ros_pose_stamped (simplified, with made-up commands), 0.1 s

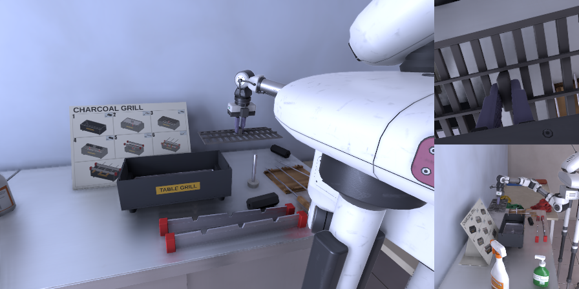R 810 -48 187, 13 -1 -99, -10 -99 0, 14. Base. Camera -27 388 479, 87 -34 -36, -36 -93 1
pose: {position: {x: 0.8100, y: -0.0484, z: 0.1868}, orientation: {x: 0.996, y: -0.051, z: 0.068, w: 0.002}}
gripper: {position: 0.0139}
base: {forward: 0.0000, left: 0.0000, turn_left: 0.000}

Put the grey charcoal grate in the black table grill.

pose: {position: {x: 0.7634, y: -0.0175, z: 0.1978}, orientation: {x: 0.996, y: -0.052, z: 0.067, w: 0.002}}
gripper: {position: 0.0002}
base: {forward: 0.0001, left: 0.0000, turn_left: 0.000}
